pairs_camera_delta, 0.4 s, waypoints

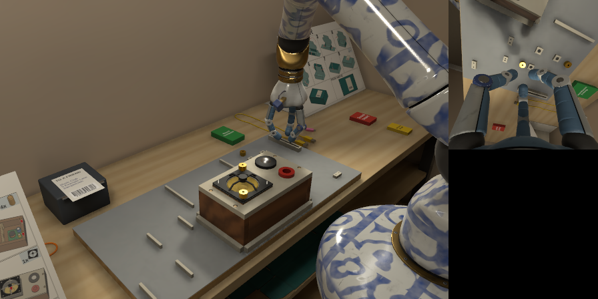R 161 -40 1020, 1 87 49, -58 -39 72, 23, tips 0 -20 146, 16 9 147, -17 10 147. Base. Camera 584, 0 -87 -49

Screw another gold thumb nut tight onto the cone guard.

position x=+7 y=+50 z=+38 rotation rx=+0.0 ry=-6.5 rz=-3.6 grip=-1 thumb thumb_x=+0 thumb_y=+0 thumb_z=+0 index index_x=+0 index_y=+0 index_z=+0 middle middle_x=+0 middle_y=+0 middle_z=+0 | base forward=+0 left=+0 turn_left=+0.0
